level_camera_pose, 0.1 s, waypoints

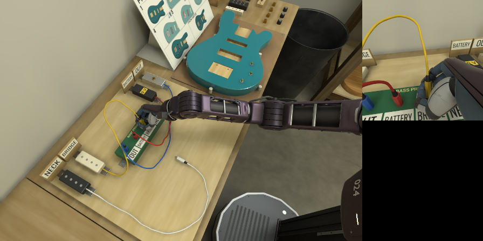R -129 614 339, -53 74 -42, -60 3 80, 0, tips 15 35 90, 17 43 92, 5 38 53, -9 36 48, -18 35 43. Base. Camera 656, 1 86 51, 100 -1 0
R468653335447574458440503580000t500500500i500500500m500500500r500500500l500500500 B500500500

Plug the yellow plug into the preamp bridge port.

R468653335444571457440500580000t500503499i501496498r500500501l500500499
